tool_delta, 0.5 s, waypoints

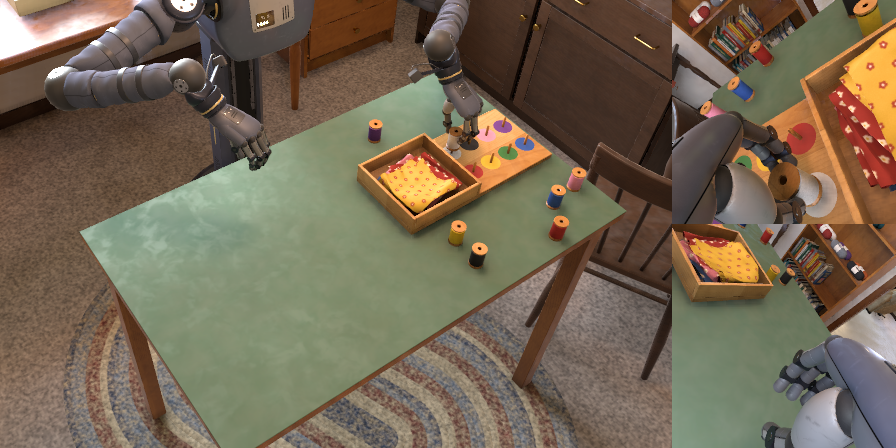R -136 1138 1182, 8 100 -3, 94 -9 -34, 29, tips 15 25 124, 21 69 125, 4 69 125, -13 70 121, -27 72 110. L 349 1229 1379, 0 100 0, -69 0 72, 26, tips 15 -25 124, 24 -67 125, 6 -66 125, -10 -43 56, -22 -42 51. Base. Camera 1310, 3 75 66, 100 -4 0

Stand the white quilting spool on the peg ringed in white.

R500500500500500500499t500500500i500501499l500500500 L500500514500500500485t502488497i499508498m500504499r500500500l500500500 B500500500
